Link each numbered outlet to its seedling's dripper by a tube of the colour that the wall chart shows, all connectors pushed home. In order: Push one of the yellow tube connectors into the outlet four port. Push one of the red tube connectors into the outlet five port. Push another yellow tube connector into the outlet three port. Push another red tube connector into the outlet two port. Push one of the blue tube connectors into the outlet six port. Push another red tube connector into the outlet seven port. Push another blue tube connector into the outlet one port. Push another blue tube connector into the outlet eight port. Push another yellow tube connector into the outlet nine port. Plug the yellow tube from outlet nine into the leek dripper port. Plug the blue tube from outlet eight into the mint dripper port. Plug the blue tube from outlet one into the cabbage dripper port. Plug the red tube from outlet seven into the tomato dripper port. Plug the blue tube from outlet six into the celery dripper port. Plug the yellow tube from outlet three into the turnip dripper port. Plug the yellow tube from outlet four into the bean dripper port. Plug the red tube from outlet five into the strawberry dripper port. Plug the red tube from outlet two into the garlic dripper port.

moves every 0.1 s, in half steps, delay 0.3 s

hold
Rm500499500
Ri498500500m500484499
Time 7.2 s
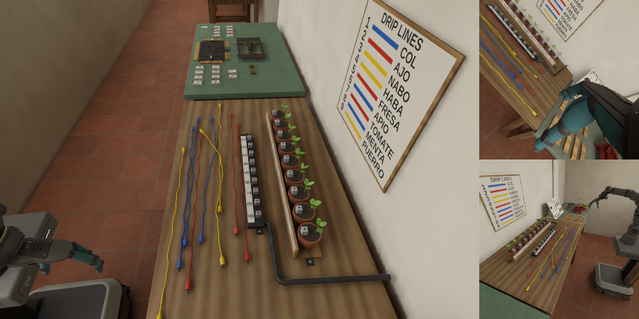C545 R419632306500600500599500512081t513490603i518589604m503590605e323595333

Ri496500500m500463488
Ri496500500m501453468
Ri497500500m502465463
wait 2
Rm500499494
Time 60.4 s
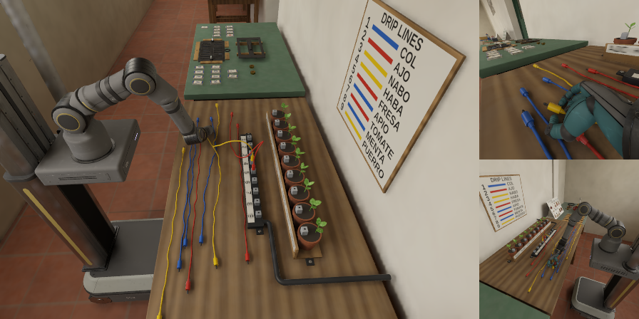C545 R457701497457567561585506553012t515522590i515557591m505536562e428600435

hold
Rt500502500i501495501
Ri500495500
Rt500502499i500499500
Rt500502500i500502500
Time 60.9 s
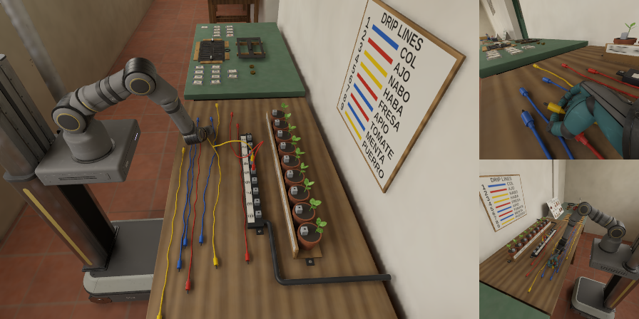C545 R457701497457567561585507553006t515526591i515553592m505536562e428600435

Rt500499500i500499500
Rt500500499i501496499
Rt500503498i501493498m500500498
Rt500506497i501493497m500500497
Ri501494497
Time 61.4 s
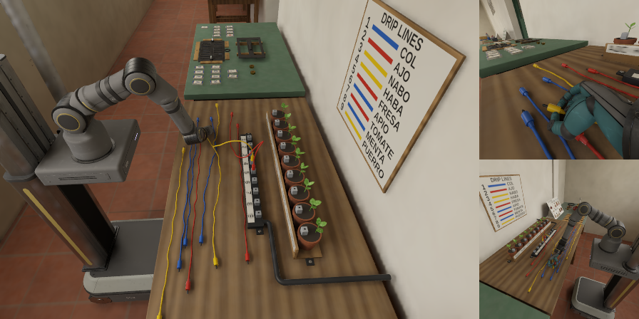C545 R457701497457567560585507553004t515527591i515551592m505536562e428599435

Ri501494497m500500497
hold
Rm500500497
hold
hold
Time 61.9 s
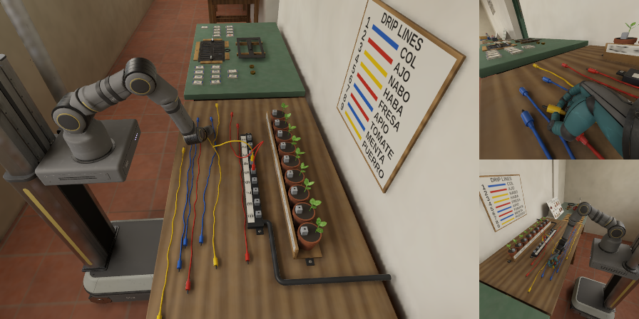C545 R457701497457567560585507553003t515527590i516548591m505537558e428600435

R499482498t501509496i501491496m500500498
R499460498500500500500t501511495i502490495m500500498
R503430498491500494500t501510496i502491496m500500498
R507412493482500486500t500507497i499494497m500500498
R516408488473498479500t501508496
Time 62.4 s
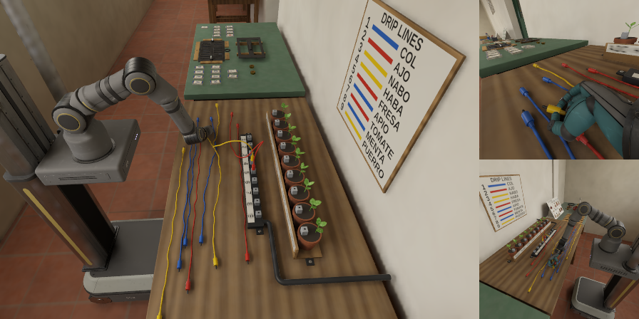C545 R457699497457567560585507553002t515527590i517547591m505537555e427598435

R524412482466496476500t502509496i500492496m500501498
R533422477462496474500t502510495i502491495
R538428474461496472500t502511494i502490494
R539438471460496471500t501508496i500493496
R541444467461496472500t500505498i500496498
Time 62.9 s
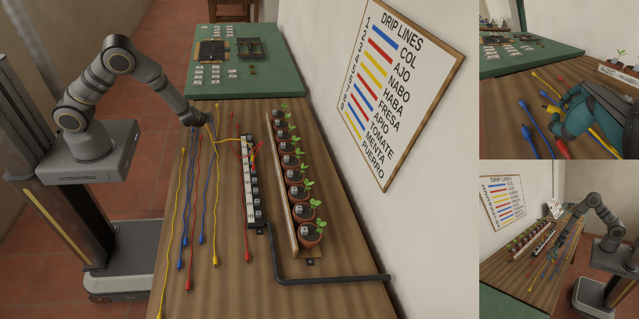C545 R461682494466582546585505553003t514527591i517547591m505538553e414580438

R543454466461496472500
R544462465461496472500i501495498
R546468464462496470500
R548474463460496471500
R548480460460496471500
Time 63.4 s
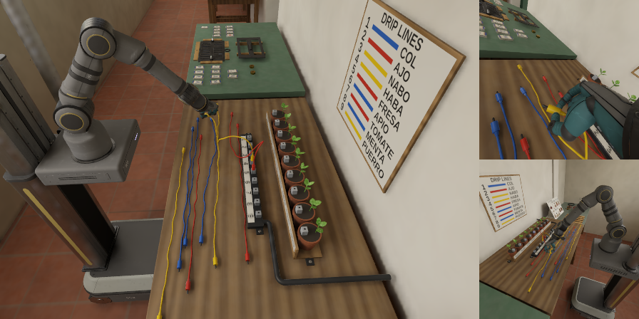C545 R470672487484597519584503554003t514527591i515547591m505538552e403573441

R548486460461496472500t500506497i500494497
R547490459461496472500t500507496i501493496
R547492459461496472500t500509496i501492495
R548496460460496471500t500507497i501493496
R550498459462496470500t501508496i502492496
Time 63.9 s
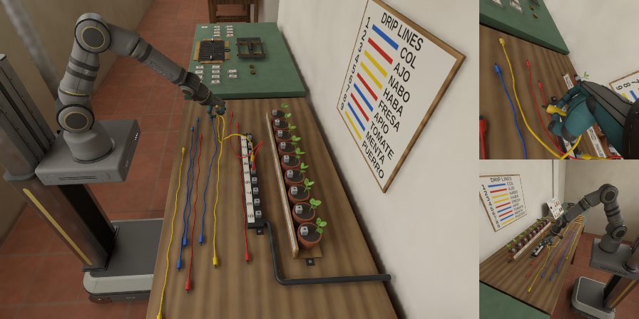C545 R481668478505600491583501556003t514527590i515547591m505538552e400572447

R549500458462496470500t501510496i502491495
R551502456463496471500t501511495i502490494
R552504455460496471500t501512494
R556506453460496471500
R557508452460496471500
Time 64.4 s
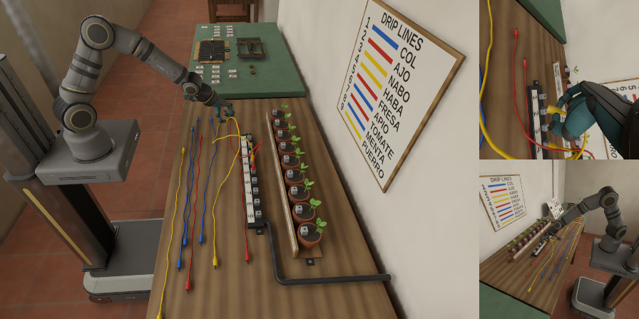C545 R492667468525590466581500559003t513527591i517547591m505538552e399575457

R559514451460496471500
R564524451460498471500
R566538454463498471500
R563558461473498479500e551586532
R554576469483498487500
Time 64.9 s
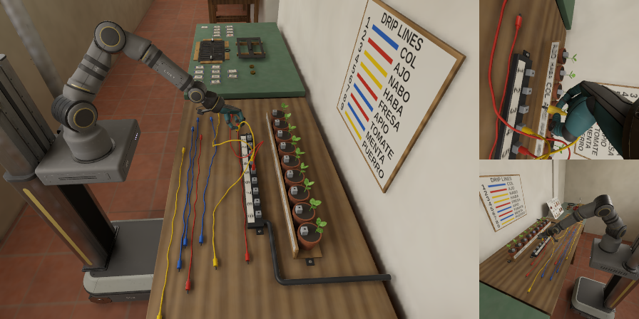C545 R506669457545567441579500561003t512527590i516547591m505538552e403586469

R534578479
R516568488
R504544495
Rt501508497i501493496
Rt501505498i501495498
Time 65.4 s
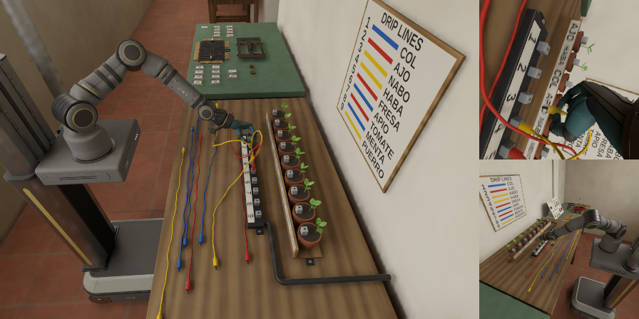C545 R515682452550557435579501562002t512527590i516547591m505538552e412602474

hold
hold
hold
hold
hold
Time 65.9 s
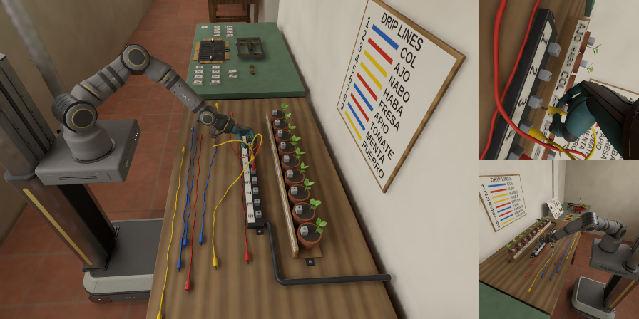C545 R515685452550557435579500562003t512527591i516547591m505538552e413604474

hold
hold
hold
hold
R499500498507500489500
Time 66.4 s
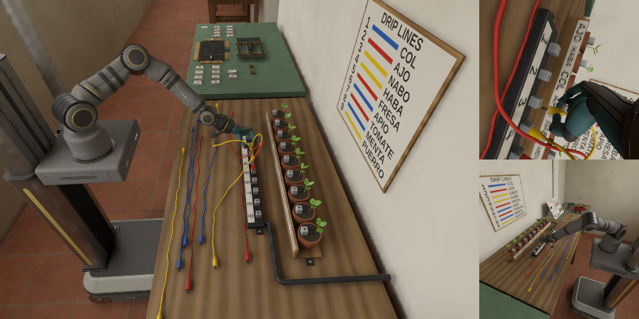C545 R515685452550557435579500562003t512527591i516547591m505538552e413604474

R499502498511500476500
R497504499516500469500
R497506499515500467500
R499508498511500476500
R499512498
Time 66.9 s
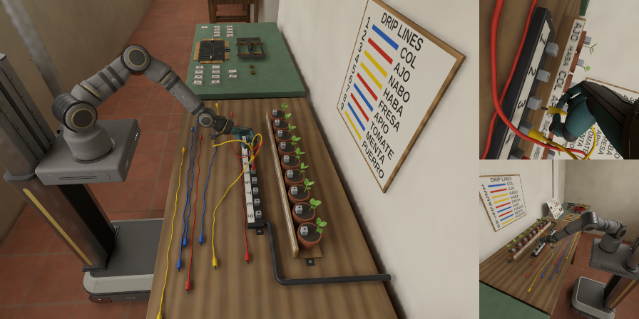C545 R515685452556555438578489561003t512527591i516547591m505538552e414604473

R502512499
R502512499
R501510497
Rt502506497i500494496
Rt502508497i500493496
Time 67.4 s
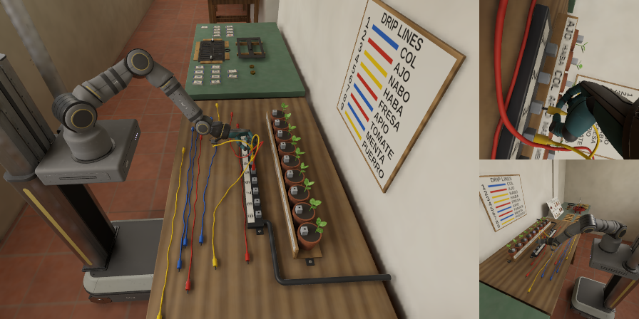C545 R515687452562552441577478561003t511527591i516547591m505538552e415608474

Rt502509496i501492495
Rt503510496i502491495
Rt503511495i502490494
R499506498502500499500t504516492i503485490m500500501
R499510498503500498500t504518490i502483488
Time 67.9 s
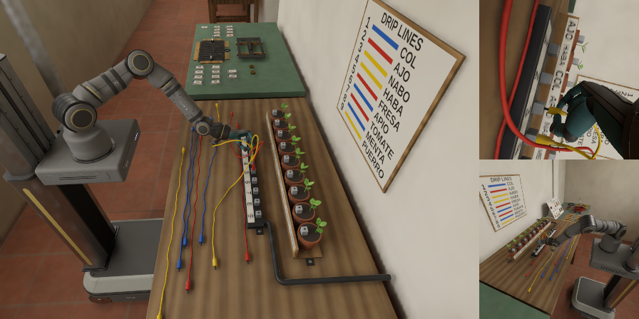C545 R515687452562552441576478561003t511527590i516547591m505538552e415608474

R498514497504500500500t505519489
R500514496504500500500i503482487
R498514497504504500500m500500499
R499516498503510501500
R499518498503518501500
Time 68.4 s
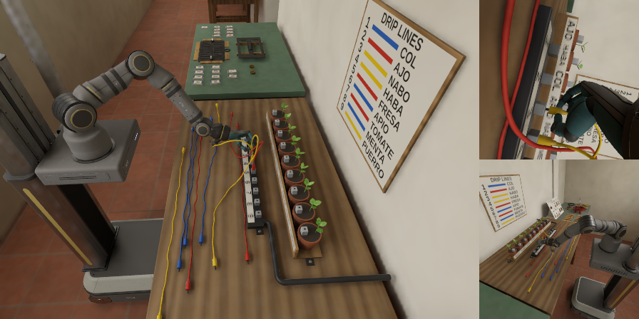C545 R515688452562552442576476560001t510529590i516547591m505538553e416609473

R501518497501522502500
R501518497500524500500
R499516498498524501500
R499516498499520503500
hold
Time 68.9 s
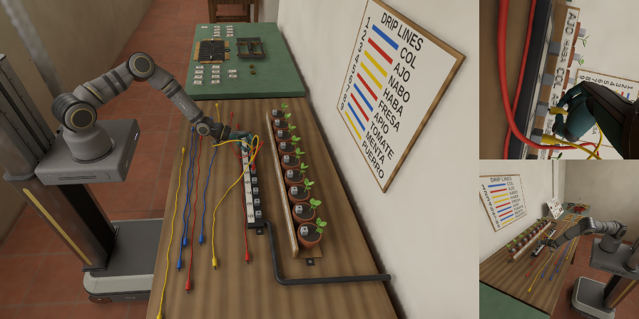C545 R515689452556553436582474551000t508530589i516547591m505538552e415612476

Rt509517491
R497514499499502503500
hold
hold
hold
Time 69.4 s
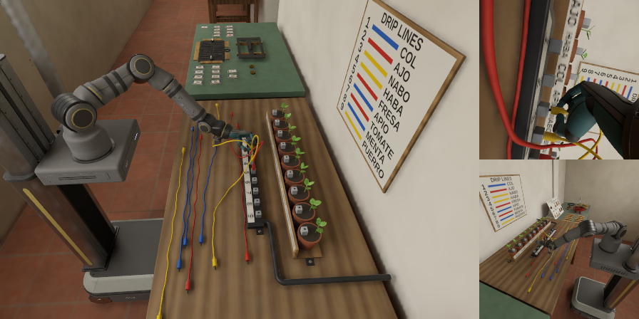C545 R515689452550553431586474543000t508530589i516547591m505538552e414614477

R500508496504496502500
R500508496509492504500
R499508494512490500500
R497510495510488494500
R495510496503488489500
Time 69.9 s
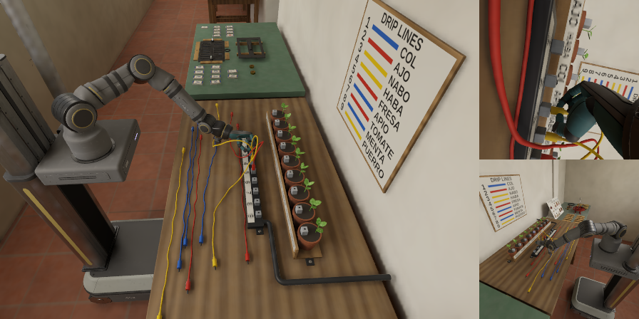C545 R515690452551554433586474544000t508530589i516547591m505538552e414613477

R494512499497488488500
R494512499490488492500t510517491
R496512500486488497500
R497512502486488504500
R498512501488488510500
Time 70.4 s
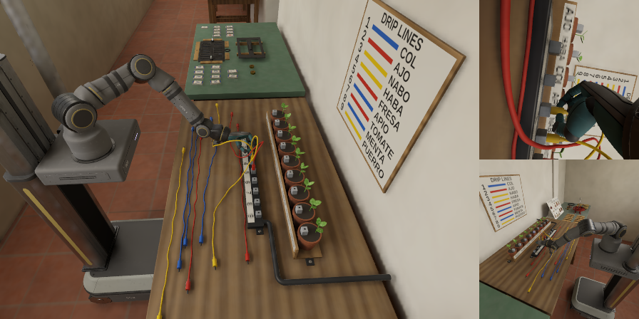C545 R515690452560551439580467550000t508530589i516547591m505538552e415614476

R501512502495488515500
R502512499501488516500
R499514498505490508500
R499514498507494500500
R499514498507498496500
